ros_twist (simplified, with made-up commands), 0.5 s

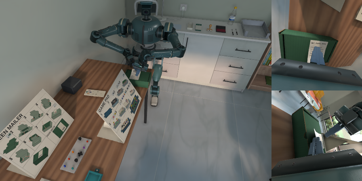R 439 8 85, 74 62 -28, 35 1 94, 0. L 525 40 105, 1 -33 -94, 4 -94 33, 0. Base. Camera 1690 354 1048, -71 -20 -68, -26 97 -1

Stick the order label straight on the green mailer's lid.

right_twist: {linear: {x: 0.000, y: -0.001, z: -0.001}, angular: {x: 0.00, y: 0.00, z: 0.00}}
right_gripper: {position: 0.000}
left_twist: {linear: {x: 0.009, y: -0.034, z: -0.033}, angular: {x: 0.00, y: 0.00, z: 0.02}}
left_gripper: {position: 0.001}
cmd_vel: {linear: {x: 0.000, y: 0.000}, angular: {z: 0.000}}
